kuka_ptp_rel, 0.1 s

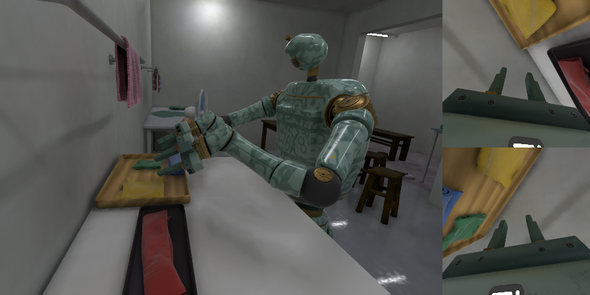R joints 70 24 -69 102 32 -87 -45, 650 -67 147, 90 9 -42, 21 76 62, 40. L joints 61 38 -58 108 33 -74 -58, 653 166 143, 90 -12 -42, -20 75 -64, 40. Torso joints 298. Base. Camera 633 845 386, -23 -94 -26, -97 22 6

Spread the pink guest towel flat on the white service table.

R: PTP_REL {A1 -1.14, A2 -1.25, A3 1.19, A4 0.21, A5 -1.46, A6 -0.91, A7 3.44}
L: PTP_REL {A1 -1.46, A2 0.31, A3 1.59, A4 1.06, A5 -0.86, A6 -0.07, A7 3.32}
